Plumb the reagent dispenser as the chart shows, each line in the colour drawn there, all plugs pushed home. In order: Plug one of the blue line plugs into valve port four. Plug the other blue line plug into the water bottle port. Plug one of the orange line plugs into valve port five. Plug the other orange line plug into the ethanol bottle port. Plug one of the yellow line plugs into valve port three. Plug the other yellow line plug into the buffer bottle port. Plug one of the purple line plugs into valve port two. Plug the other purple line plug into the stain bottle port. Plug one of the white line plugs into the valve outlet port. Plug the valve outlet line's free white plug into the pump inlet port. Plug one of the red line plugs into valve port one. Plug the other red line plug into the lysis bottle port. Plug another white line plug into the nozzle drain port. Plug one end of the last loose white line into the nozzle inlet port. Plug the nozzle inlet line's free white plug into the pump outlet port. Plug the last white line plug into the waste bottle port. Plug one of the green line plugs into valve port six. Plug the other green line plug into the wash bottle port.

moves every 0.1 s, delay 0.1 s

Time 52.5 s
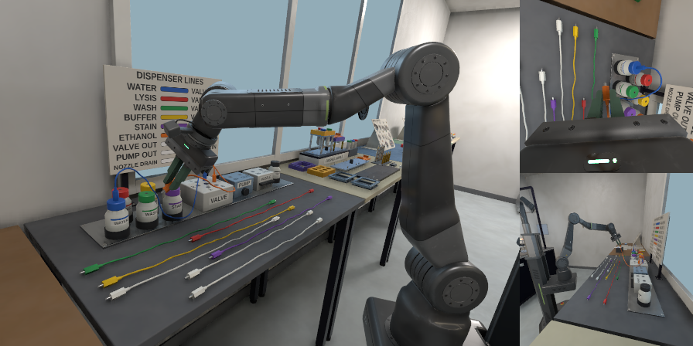C517 R451559406452587514424451542012e569489383

R488483492513487496500
R491489508513487496500
R493494523513487496500
R494498534513488495500
R495500538514488495500
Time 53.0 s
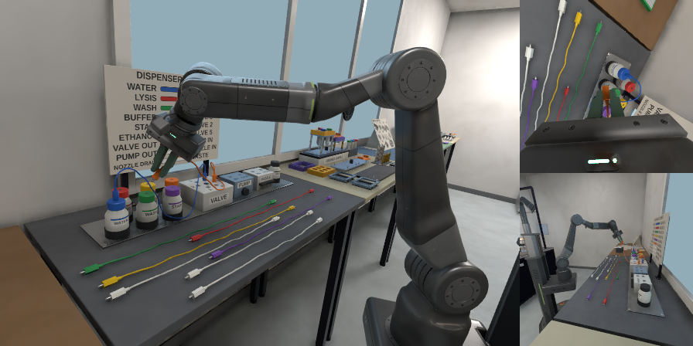C517 R445553411456586524412453507012e561492382

R496500539514487496500
R496500540513487496500
R496500540513488496500
R495500540514488496500
R495501540514487496500
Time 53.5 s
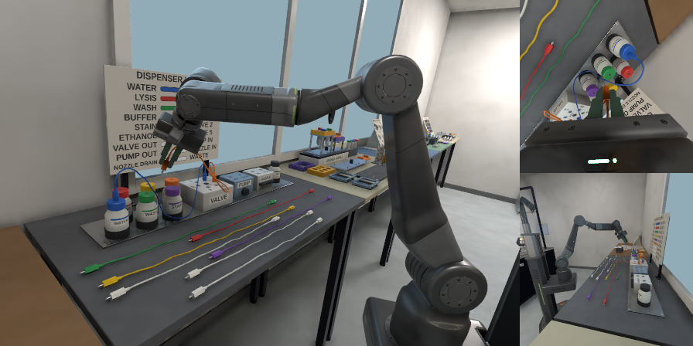C517 R443553432456583535410463475012e557495388

R495500540513487496500
R495500539513487496500
R495500539514488496500
R496501539514488496500
R496502539513487496500
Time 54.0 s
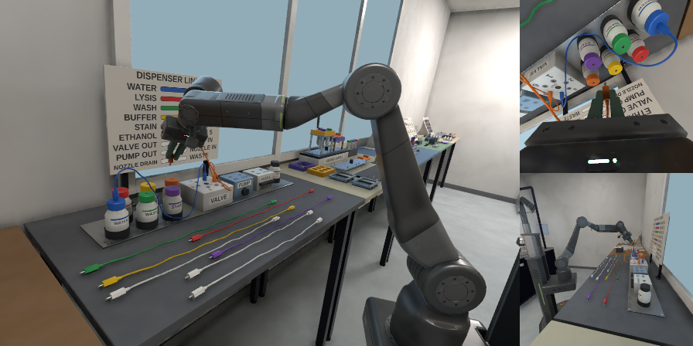C517 R440554453454577544417481448012e552498394

R495505536513488496500
R494511530512489496500
R494520522510491497500
R494527515508493498500
R494528509505495499500
